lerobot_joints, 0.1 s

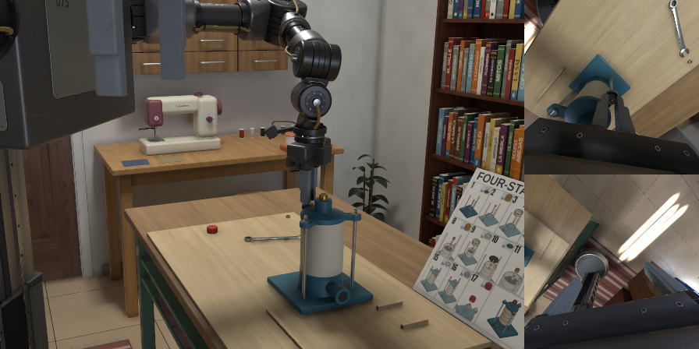R joints -19 135 28 111 -73 39 136, 425 -434 537, 0 0 -100, 0 -100 0, 110. L joints 90 45 -110 113 -72 -7 136, 456 312 211, 0 1 -100, 36 93 1, 13. Torso joints 930. Base. Camera 622 -880 579, -21 94 -26, 98 22 0
{"right_j1.pos": -19.1, "right_j2.pos": 135.4, "right_j3.pos": 28.1, "right_j4.pos": 111.2, "right_j5.pos": -73.2, "right_j6.pos": 39.4, "right_j7.pos": 136.4, "right_grip.pos": 100, "left_j1.pos": 90.4, "left_j2.pos": 44.7, "left_j3.pos": -110.0, "left_j4.pos": 112.7, "left_j5.pos": -72.4, "left_j6.pos": -7.3, "left_j7.pos": 135.8, "left_grip.pos": 11, "t1.pos": 930.2, "forward.pos": 0.0, "left.pos": 0.0, "turn_left.pos": 0.0}

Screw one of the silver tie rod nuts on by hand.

{"right_j1.pos": -19.1, "right_j2.pos": 135.4, "right_j3.pos": 28.0, "right_j4.pos": 111.2, "right_j5.pos": -73.2, "right_j6.pos": 39.4, "right_j7.pos": 136.3, "right_grip.pos": 100, "left_j1.pos": 90.4, "left_j2.pos": 44.7, "left_j3.pos": -110.2, "left_j4.pos": 112.7, "left_j5.pos": -72.2, "left_j6.pos": -7.4, "left_j7.pos": 132.8, "left_grip.pos": 10, "t1.pos": 930.2, "forward.pos": -0.1, "left.pos": 0.1, "turn_left.pos": 0.0}
